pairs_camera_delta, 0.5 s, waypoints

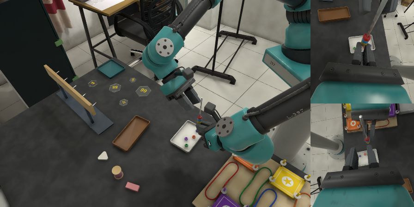R 117 0 721, 61 79 12, -67 59 -46, 26. L 153 81 723, -46 -12 88, 82 -44 37, 8. Camera 736, -9 -68 -73

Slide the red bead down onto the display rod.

R: position x=-21 y=-133 z=+94 | L: position x=-83 y=+1 z=+12 rotation rx=-24.8 ry=+9.1 rz=+11.8 grip=-8
